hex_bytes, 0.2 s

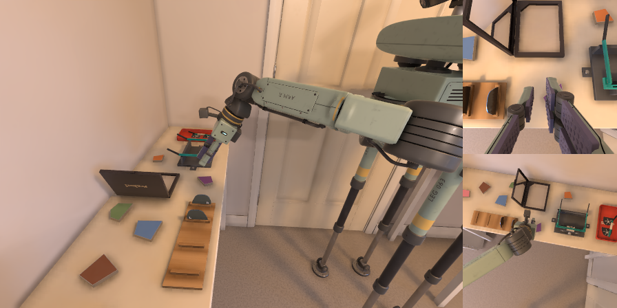R -70 324 554, -50 87 2, 4 0 100, 16. Base. Camera 440, 2 48 87, 100 -3 0

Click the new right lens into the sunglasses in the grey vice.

76A5D38327F890C7FDDDD800800800
